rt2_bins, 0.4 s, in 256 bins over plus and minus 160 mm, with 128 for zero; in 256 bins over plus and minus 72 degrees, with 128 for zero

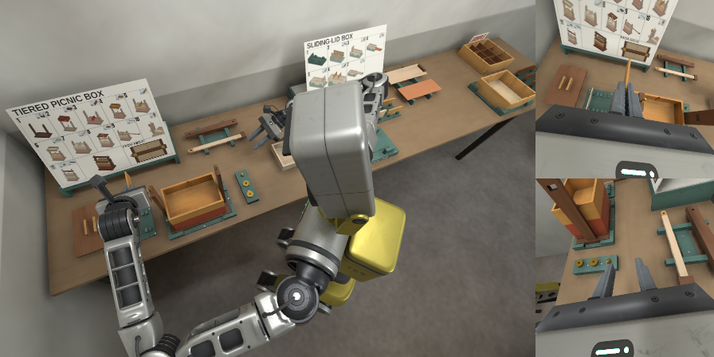R 398 -261 127, 48 67 -57, 82 -58 0, 36. L 578 158 289, 59 -50 -63, -65 -76 0, 3. Base. Camera 122 300 958, 16 -46 -87, -90 -43 6

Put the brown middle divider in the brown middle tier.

0 128 128 128 128 128 128 172 90 88 136 128 128 128 255 128 128 128
